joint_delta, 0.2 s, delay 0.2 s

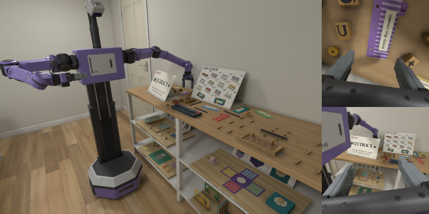R joints 137 89 34 117 150 86 -135, 371 -202 327, -18 98 -7, 95 19 23, 94. L joints 69 106 76 61 93 75 -145, 188 788 56, 0 0 -100, -96 -29 0, 86. Torso joints 826. Base. Camera 1486 -393 505, -78 51 -35, 56 83 -5

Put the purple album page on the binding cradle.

R500500500500500500499500 L487513499545504471537480 B500500500
